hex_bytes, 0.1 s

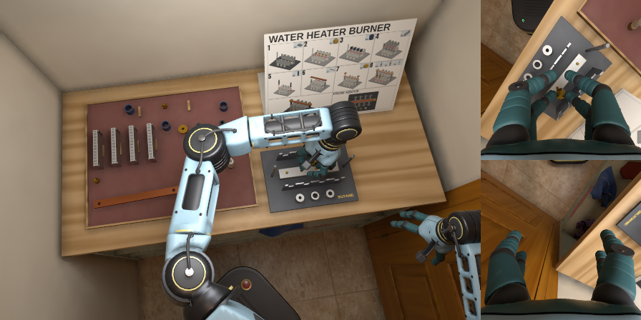R 462 942 88, 0 100 0, -68 0 73, 112, tips 19 -66 131, 19 66 131, -19 66 131, -19 -66 131. L 193 934 279, -15 97 -17, -72 1 69, 9, tips 19 13 131, 19 -13 131, -19 -14 132, -19 14 131. Base. Camera 1077, 0 95 30, 100 0 0

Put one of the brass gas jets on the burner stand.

8008008008008008000008008008008008008008008008008008008007407E984979D7FD9A0EB08008008008008008008008008008007F2800800800800
